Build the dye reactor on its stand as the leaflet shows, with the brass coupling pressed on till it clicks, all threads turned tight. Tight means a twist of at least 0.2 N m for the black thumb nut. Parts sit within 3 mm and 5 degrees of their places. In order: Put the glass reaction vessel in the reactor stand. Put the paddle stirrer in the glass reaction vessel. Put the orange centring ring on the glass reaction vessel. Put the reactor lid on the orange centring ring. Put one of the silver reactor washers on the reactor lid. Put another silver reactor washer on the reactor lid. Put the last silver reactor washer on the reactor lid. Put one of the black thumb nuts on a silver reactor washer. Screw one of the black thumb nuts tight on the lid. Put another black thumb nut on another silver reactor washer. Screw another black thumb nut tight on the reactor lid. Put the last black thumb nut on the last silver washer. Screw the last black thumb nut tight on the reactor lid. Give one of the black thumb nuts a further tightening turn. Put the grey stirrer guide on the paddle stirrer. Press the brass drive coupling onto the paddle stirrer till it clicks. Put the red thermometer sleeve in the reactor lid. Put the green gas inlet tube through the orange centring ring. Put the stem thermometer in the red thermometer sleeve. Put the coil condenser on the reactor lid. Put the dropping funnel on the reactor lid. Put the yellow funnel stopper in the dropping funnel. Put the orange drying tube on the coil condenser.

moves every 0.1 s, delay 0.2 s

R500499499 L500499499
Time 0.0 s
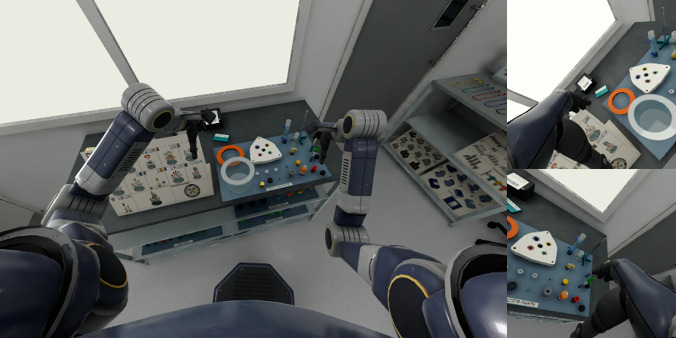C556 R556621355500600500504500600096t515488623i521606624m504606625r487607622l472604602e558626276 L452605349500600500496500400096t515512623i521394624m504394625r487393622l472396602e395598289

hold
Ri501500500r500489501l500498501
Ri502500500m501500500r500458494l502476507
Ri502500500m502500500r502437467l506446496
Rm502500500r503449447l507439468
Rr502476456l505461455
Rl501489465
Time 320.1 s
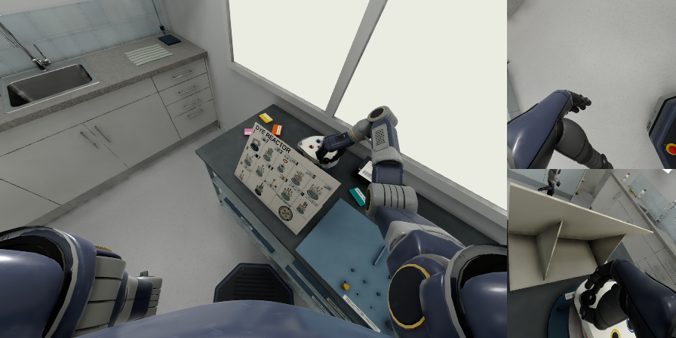C556 R575649363500600500400500506026t515526624i524568625m506568625r490541566l478540559e581604293 L379746236542581460571443459096t515512623i521394624m504394625r487393622l472396602e426633245

Rt500501500i500498500m500498500
Rt500504500i500496500m500496500
R500499499500501500500i500496500m500496500
Ri500496500m500496500
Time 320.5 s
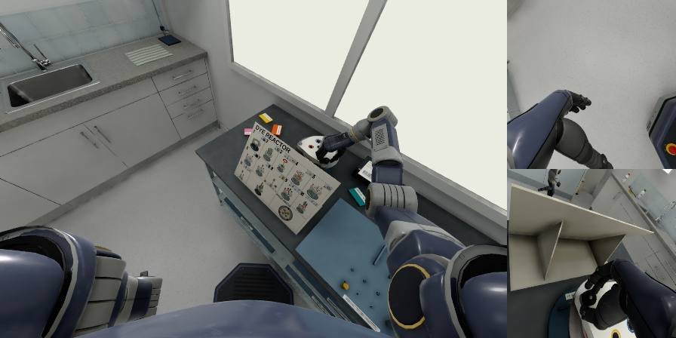C556 R575650363500600500400500506024t515527624i524566625m506566625r490541566l479539560e581603294 L379746236542581460571443459096t515512623i521394624m504394625r487393622l472396602e426633245

R500499499500503500500t500506499m500497499l500500499
R500500499500519500500t501515496i499494498m500493497r500500497l500500497
R500500499500539500500t502524492i498490497m500489495
R500500498501550500500t503524491i498490496r500500497l501500497
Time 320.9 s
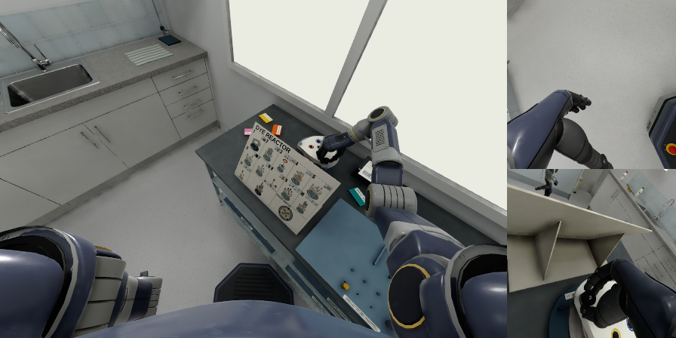C556 R575650363500600499403500526019t515530624i524563625m506564625r490540564l479539558e580607291 L379746236542581460571443459096t515512623i521394624m504394625r487393622l472396602e426633245

R500500498501554500500t503525490i498489496m500489495r500500497l501501497
R500499499500555500500
R499499499500555500500t503523491m499488495r500500497l500500498
R499499499500555500500r500500497l500500498
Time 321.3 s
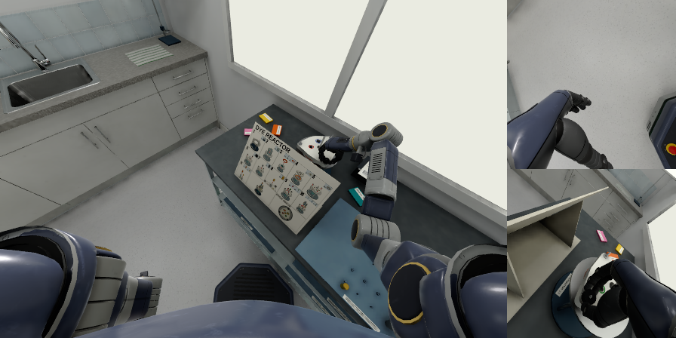C555 R575650363500600500444500583017t515531623i524564625m506564625r490540561l479540555e571623275 L379746236542581460571443459096t515512623i521394624m504394625r487393622l472396602e426633245

R500499499500555500500
R500500499500554499500i498488496r499501497l500501498
R500500499500554499500
R500499500500555500500
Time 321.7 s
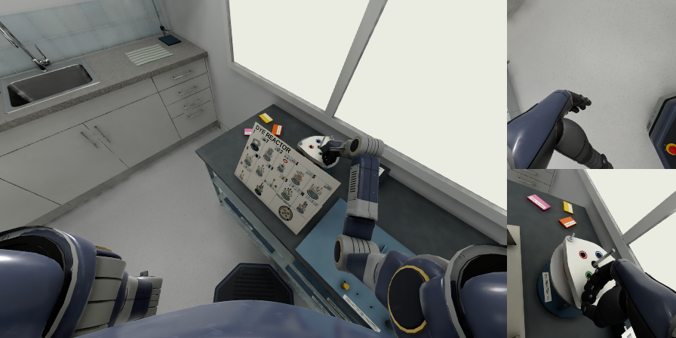C555 R575650363500600500523500597017t516532623i524564625m505564625r490541558l479540553e561630267 L379746236542581460571443459096t515512623i521394624m504394625r487393622l472396602e427633245

R501499500499555500500r500501499l500501499e492491525
R501499499499555500500
R501499499500556499500
R501499499500555499500t500523491r500502499
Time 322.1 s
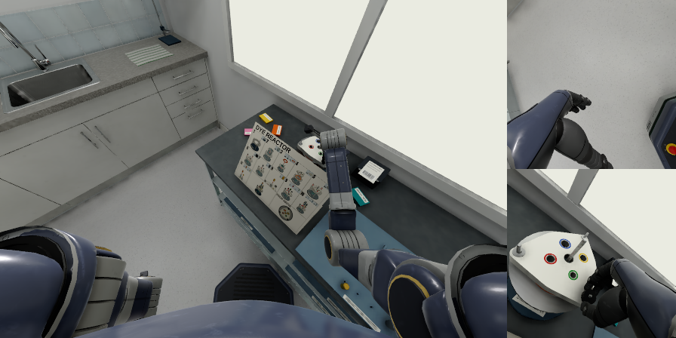C555 R575650363499600500587501549017t517531623i524564625m505563625r490542556l478541551e556626276 L379746236542581460571443459096t515512623i521394624m504394625r487393622l472396602e427633245

R502499499500555500500
R502499499500554500500
R502499499500553500500
R501499498500539500500
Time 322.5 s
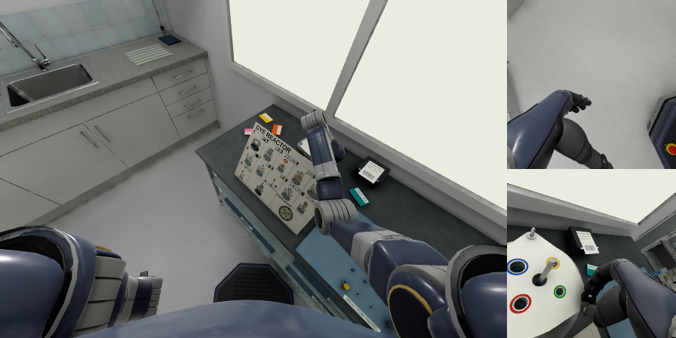C556 R575650363501600500595500469017t516531624i524563625m505563625r490543556l478541551e550613294 L379746236542581460571443459096t515512623i521394624m504394625r487393622l472396602e427633245

R501499498500517501500
hold
hold
Rt501522491i498489496m500490495
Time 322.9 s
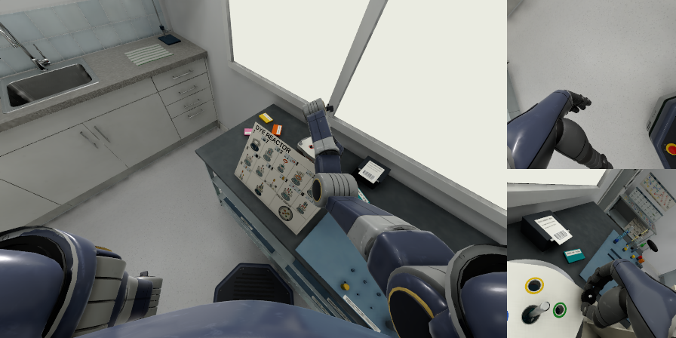C556 R575650363500600500579500438017t516531624i524563625m505563625r490543556l478541551e548604302 L379746236542581460571443459096t515512623i521394624m504394625r487393622l472396602e426633245

R501499498500499500500t500511497i499495499m500495498
R501499498500494500500t500499500i500501500m500500501
R501499498500476500500t500499500i500502500m500502500
R501499498500457500500t500498500i500503500m500503500
R501500498500448500500
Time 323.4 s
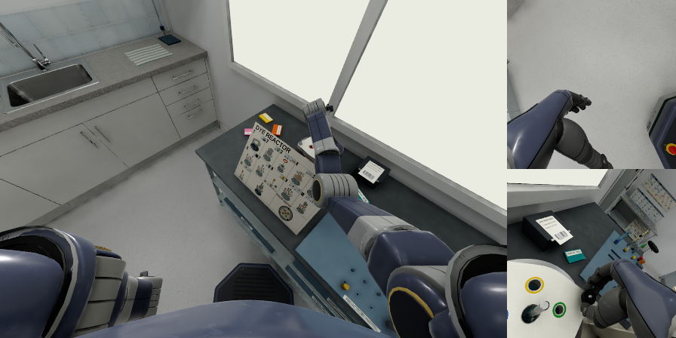C556 R575649363500600500583500445020t516529624i524564625m505564625r490543556l478541551e549608299 L379746236542581460571443459096t515512623i521394624m504394625r487393622l472396602e427633245

R501500498500446500500i500501500e517535457
R500500498500446501500i500499500
R500501499500445501500i500499500
R501500499501445500500t499500500
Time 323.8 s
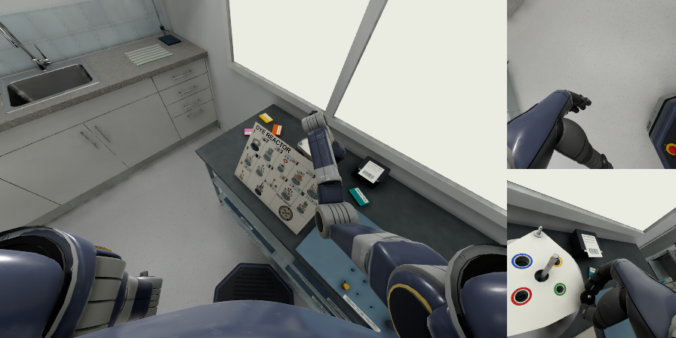C555 R575649363500600500598500519024t516527624i523567625m505566625r490543556l478541551e555624281 L379746236542581460571443459096t515512623i521394624m504394625r487393622l472396602e427633245

R501499499501445500500
R500499499500445500500
R501500499500446501500
R501500499501446501500
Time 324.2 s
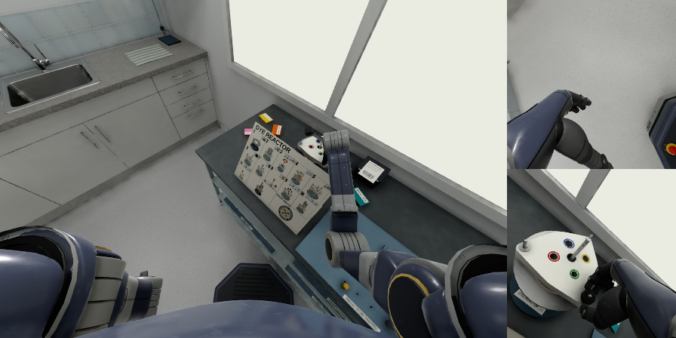C555 R575649363500600499552500585024t515527624i524566625m505566625r490543556l478541551e560629268 L379746237542581460571443459096t515512623i521394624m504394625r487393622l472396602e427633245

R501500500501445501500
R501499500500445501500
R501499499500445501500
R501499499500445501500t500499500r500499501l500499501
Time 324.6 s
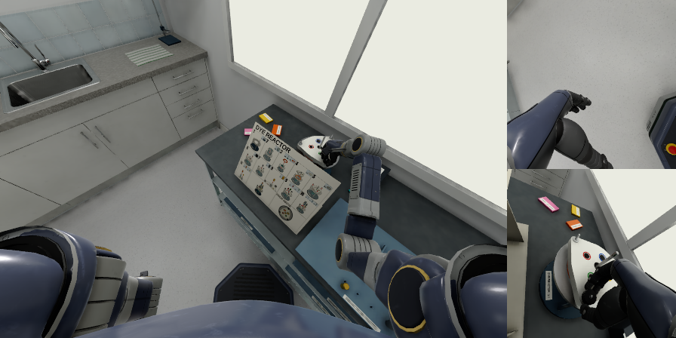C555 R575650363501600500473500596024t515527624i524566625m505567625r490543556l478541551e568626272 L379746237542581460571443459096t515512623i521394624m504394625r487393622l472396602e427633245

R501499500500445501500i500501500m501501500r500499502l501498503
R501499500500446501500r500497503l501498503
R501498499500449501500r500498505l500499504
R500497498500466501500i500501500r500499503l500500503
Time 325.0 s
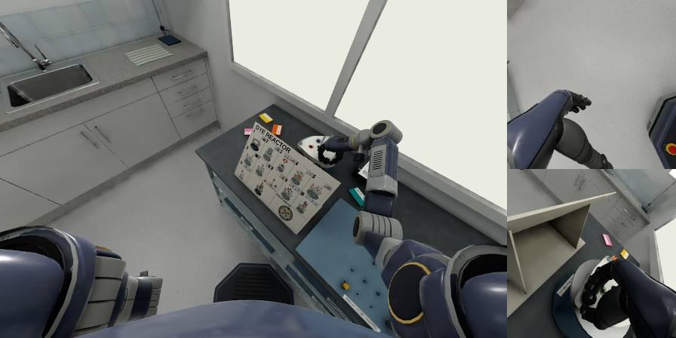C555 R575650363501600500411501545025t515527624i524566625m506567625r490542557l479540553e579612286 L379746236542581460571443459096t515512623i521394624m504394625r487393622l472396602e426633245

R500498499500486501500r500500503l500500502
R500499498r500500502l501500502
R500499498r500500502
Rt500501500i500498500m500498500r500500504l500500503
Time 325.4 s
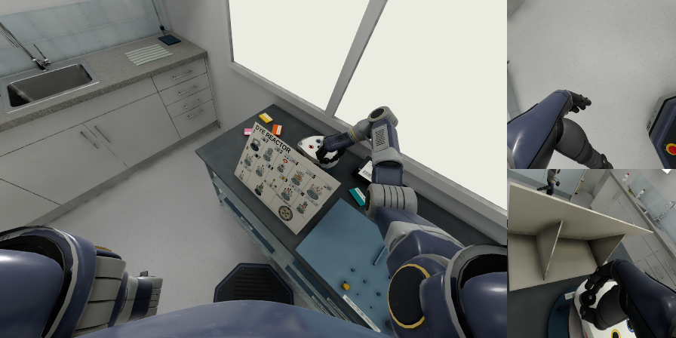C556 R575649363499600500400499505026t515527624i524567625m506567625r490541562l478539556e581603293 L379746236542581460571443459096t515512623i521394624m504394625r487393622l472396602e427633245

R500500500500501500500t500503500i500496500m500495500
Rl500500502
R500499499500501499500t500503500i500496500
R500499498500503499500i500499500
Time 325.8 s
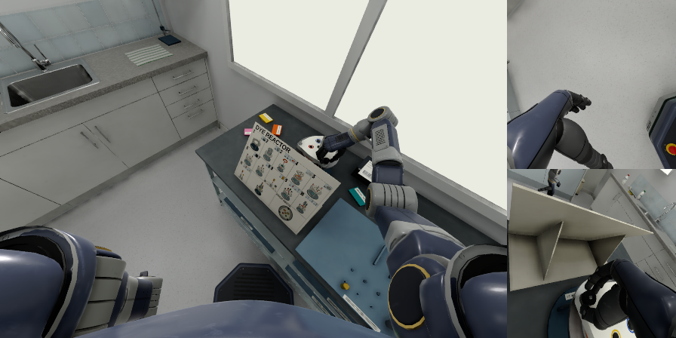C556 R575650363499600500400499506022t515528624i524565625m506565625r490540566l478539559e581604294 L379746236542581460571443459096t515512623i521394624m504394625r487393622l472396602e426633245

R500500498500519500500t501513496i499495498m500494497r500500498l501500498
R501500499500539500500t502523492i498490496m499489495r500500497
R501500498500550500500t503527490i498489496m499488494l501500497e488540460
R500499498500554500500i498487496m499487495r500500497l501500497
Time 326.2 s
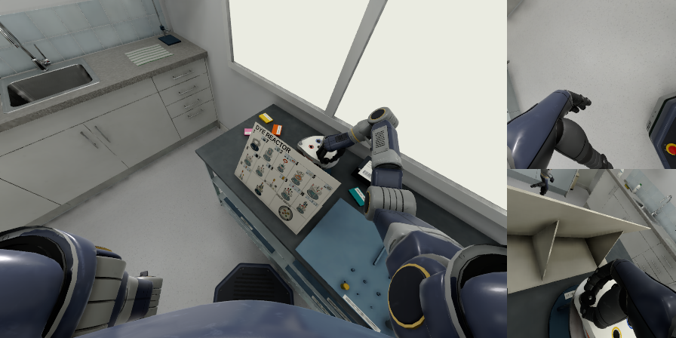C556 R575650363500600500403500526019t515530624i524563625m506563625r490541565l479539559e579612286 L379746236542581460571443459096t515512623i521394624m504394625r487393622l472396602e427633245

R500499499500555500500t503524491r500500497
R500499499500555500500l500500498
R500499499500555500500m500487494r500500497l500500498
R500500499500555500500
